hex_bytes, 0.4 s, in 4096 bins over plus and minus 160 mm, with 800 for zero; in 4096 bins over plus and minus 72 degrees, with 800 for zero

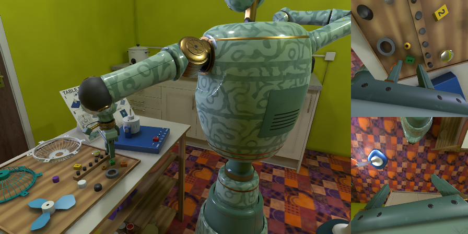R 529 172 1195, -1 100 0, -99 -1 13, 110. L -277 507 821, 1 100 1, -54 0 84, 40. Base. Camera 573, 0 38 92, 100 0 0

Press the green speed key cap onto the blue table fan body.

8008008008008008000007F681596F80180080EA3E800800800
